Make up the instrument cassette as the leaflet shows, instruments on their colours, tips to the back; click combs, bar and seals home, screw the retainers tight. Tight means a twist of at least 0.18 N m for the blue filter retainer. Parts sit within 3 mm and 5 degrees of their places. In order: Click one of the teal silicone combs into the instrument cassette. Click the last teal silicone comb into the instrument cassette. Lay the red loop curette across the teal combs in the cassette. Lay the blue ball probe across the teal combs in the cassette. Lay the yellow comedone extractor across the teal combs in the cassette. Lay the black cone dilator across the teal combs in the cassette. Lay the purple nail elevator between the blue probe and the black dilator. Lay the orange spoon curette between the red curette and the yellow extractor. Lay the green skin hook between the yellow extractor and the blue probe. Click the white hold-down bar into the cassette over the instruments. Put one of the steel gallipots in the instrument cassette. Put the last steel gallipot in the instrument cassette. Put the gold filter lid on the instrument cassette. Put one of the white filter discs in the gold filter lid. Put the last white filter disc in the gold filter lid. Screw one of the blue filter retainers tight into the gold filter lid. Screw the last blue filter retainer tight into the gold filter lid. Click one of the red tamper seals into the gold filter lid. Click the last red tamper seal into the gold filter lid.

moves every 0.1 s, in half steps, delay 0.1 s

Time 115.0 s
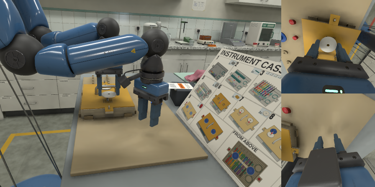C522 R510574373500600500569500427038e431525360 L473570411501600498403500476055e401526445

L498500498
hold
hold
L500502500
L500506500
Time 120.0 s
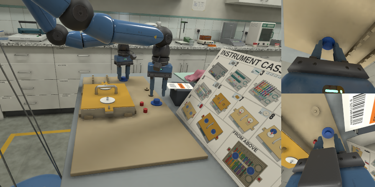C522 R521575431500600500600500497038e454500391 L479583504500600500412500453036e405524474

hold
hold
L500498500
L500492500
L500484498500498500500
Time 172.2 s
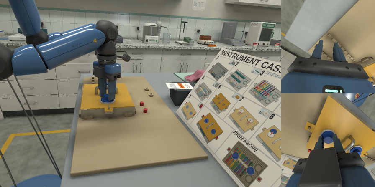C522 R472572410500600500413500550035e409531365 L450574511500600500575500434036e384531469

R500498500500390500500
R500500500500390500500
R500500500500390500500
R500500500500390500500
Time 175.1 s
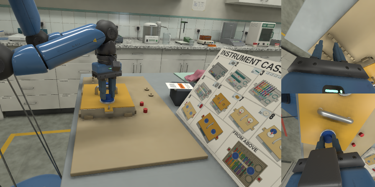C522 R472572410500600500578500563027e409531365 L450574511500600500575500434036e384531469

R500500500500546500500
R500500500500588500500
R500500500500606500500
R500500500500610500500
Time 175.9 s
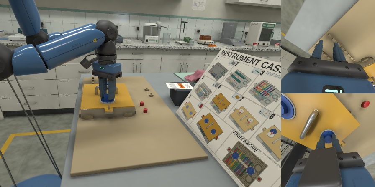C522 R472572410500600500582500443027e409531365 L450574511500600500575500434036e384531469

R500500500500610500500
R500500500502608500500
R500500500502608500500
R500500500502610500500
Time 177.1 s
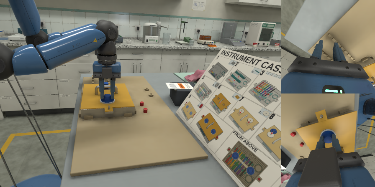C522 R472572410500600500400500496027e409531365 L450574511500600500575500434036e384531469

R500500498500610500500
R498500498500604500500
R498498498500568500500
R500498500
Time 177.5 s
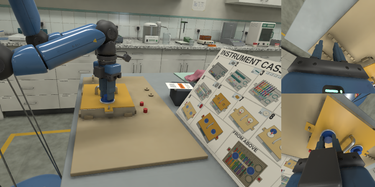C522 R472572410500600500424500565027e409531365 L450574511500600500575500434036e384531469

hold
hold
R500498500500504500510
R500498500500504500509
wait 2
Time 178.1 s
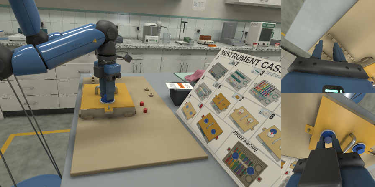C522 R472572410500600500427500568026e409531365 L450574511500600500575500434036e384531469

hold
hold
R500494500
R500482500
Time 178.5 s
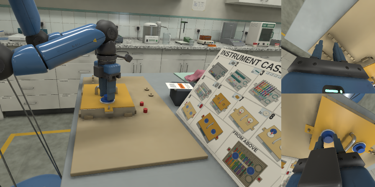C522 R472572410500600500428500569035e409531365 L450574511500600500575500434036e384531469

R512476501500500500493
R534480500
R554492499
R570502500
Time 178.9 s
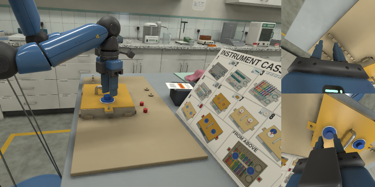C522 R476568410500600500428500569035e412530366 L450574511500600500575500434036e384531469

R580508501
R582516501
R580520501
R576522501
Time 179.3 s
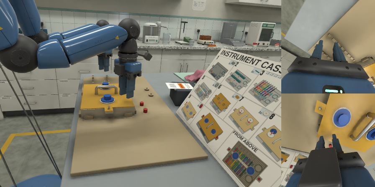C522 R492570410499600500428499569028e424526371 L450574511500600500575500434036e384531468

R564522500
R546526501
R530524500
R518516499
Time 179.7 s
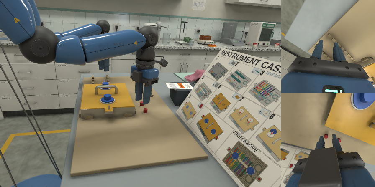C522 R506575410499600500428499569028e435520375 L450574511500600500575500434036e384531468

R508508501
hold
hold
R500512500
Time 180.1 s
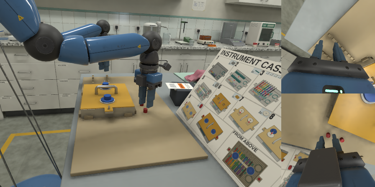C522 R509578410500600500428499569028e437519375 L450574511500600500575500434036e384531468

R500524500
R500528500
R500526500
R498516500
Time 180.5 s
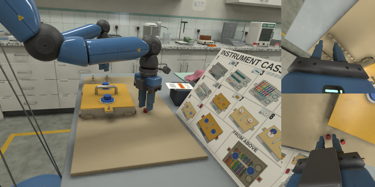C522 R509582410500600500428500569028e437519375 L450574511500600500575500434036e384531469

hold
hold
R500500500500500500472
hold
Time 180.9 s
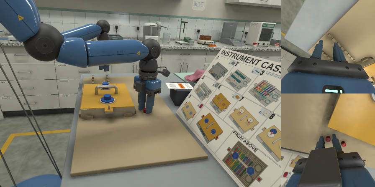C522 R509584410500600500428500569028e437519375 L450574511500600500575500434036e384531469

hold
hold
hold
hold
R500496500
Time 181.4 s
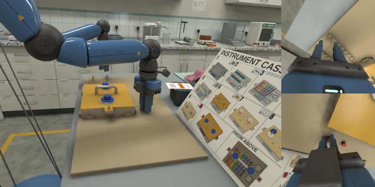C522 R509584410500600500428499569015e437519375 L450574511500600500575500434036e384531469

R500484500
R498470498
R488462493
R475460488
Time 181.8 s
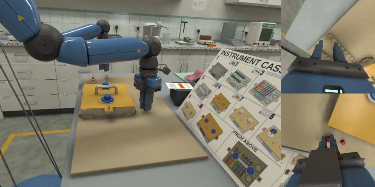C522 R509581410500600500428500569015e437519375 L450574511500600500575500434036e384531469

R455460477
R440464468
R428474461
R421484457
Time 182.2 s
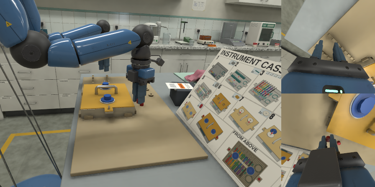C522 R500572406500600501428500569015e429524371 L450574511500600500575500434036e384531469

R421490457
R424492461
R436496466
R450500473
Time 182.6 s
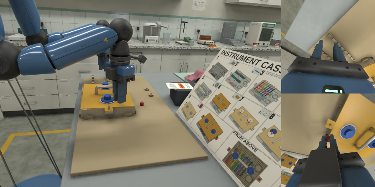C522 R483569397500600501428500569015e413530363 L450574511500600500575500434036e384531469

R467500482
R481500491
R492502496
hold
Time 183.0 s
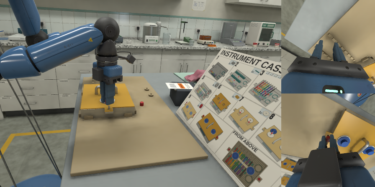C522 R475569393500600500428500569015e406532360 L450574511500600500575500434036e384531469

R500500500
hold
hold
R504502502
R508506506
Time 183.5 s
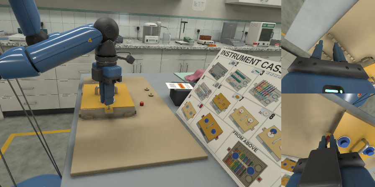C522 R475569393500600500428500569015e406532360 L450574511500600500575500434036e384531469

R508506506
R506506504
R502510502
R500516502
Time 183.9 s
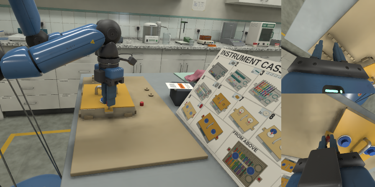C522 R477571394500600500428500569015e407532360 L450574511500600500575500434036e384531469

R498518500
R498518500500500498500
R500518500
R500522500
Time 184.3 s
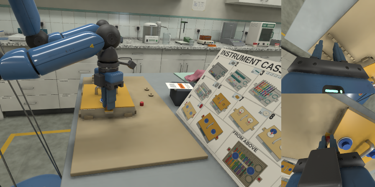C522 R476574394501600500428500569015e406532360 L450574511500600500575500434036e384531469

hold
hold
R500512500
R498504500
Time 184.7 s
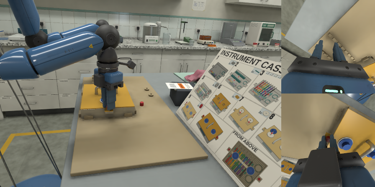C522 R476574394501600500428501569015e406532360 L450574511501600500575500434036e384531468

R500500500
R500496500
R500494500
hold
hold
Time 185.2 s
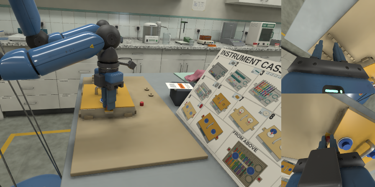C522 R477574394500600500428500569015e406532360 L450574511500600500575500434036e384531469

R500494500500500500511
hold
hold
hold
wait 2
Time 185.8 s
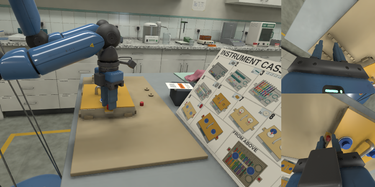C522 R477574394501600500428500569026e406532360 L450574511500600500575500434036e384531469

R498494500
R498482500
R509478511500498500500
R526484528500494500503
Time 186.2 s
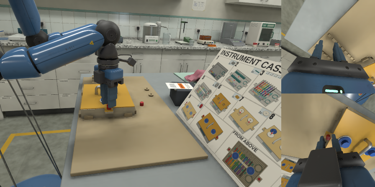C522 R477571394501600500428500569026e406532360 L450574511500600500575500434036e384531469

R541492545500490502500
R555502558500486502500
R562510566500484500500
R564512570500482498500
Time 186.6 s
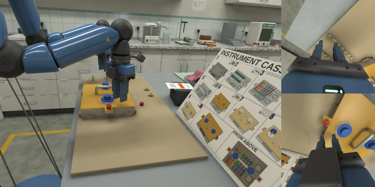C522 R487570405500600500422500563029e417529366 L450574511500600500575500434036e384531468

R562510568500482498500
R560508566500484500500
R553514555502488500500
R539522543502490498500
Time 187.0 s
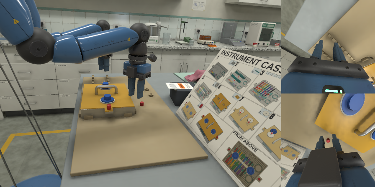C522 R500573419499600499415500552029e431522377 L450574511500600500575500434036e384531469

R524524528502492498500
R515518515
R508510506
hold
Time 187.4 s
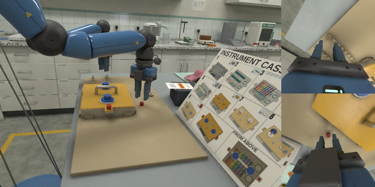C522 R505577425500600500413500549029e438517382 L450574511500600500575500434036e384531468

hold
hold
R498512498
R498524498
